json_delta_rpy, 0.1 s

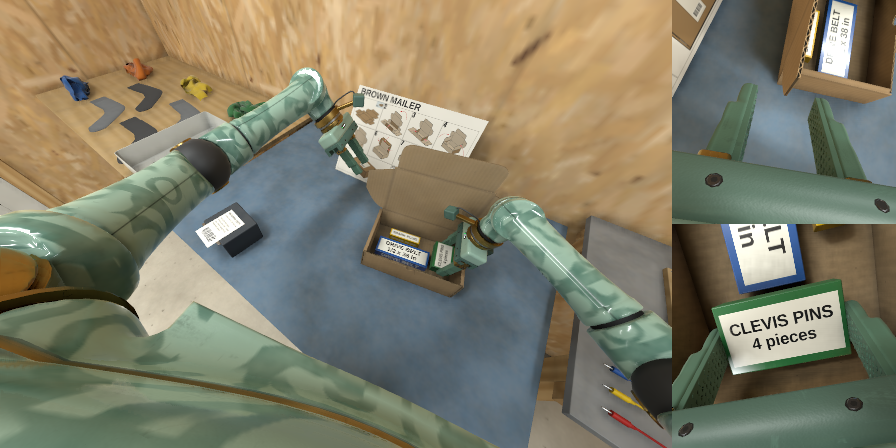R 507 -137 58, 1 26 -96, 100 -1 0, 84. L 605 149 211, -2 -65 -76, -100 1 1, 40. Base. Camera 130 28 599, 55 22 -80, 37 -93 0

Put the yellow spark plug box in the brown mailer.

{"right": {"position": {"x": 0.3, "y": -1.5, "z": -5.4}, "grip": 0.68}}
